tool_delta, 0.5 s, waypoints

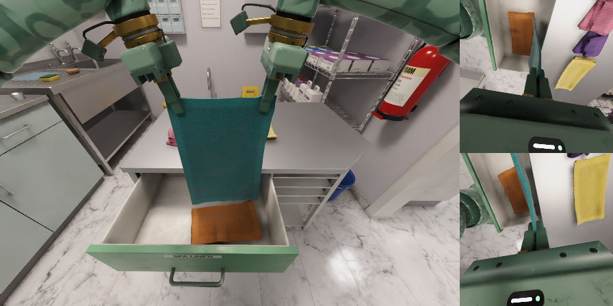R 79 141 341, -14 99 9, 0 -9 100, 3. L -116 141 330, 23 97 7, 1 -7 100, 3. Base. Head 0 40. Camera 1221, 0 64 77, 100 0 0

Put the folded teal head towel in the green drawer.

R492437551500500499498 L511438553498499500499 B500500500
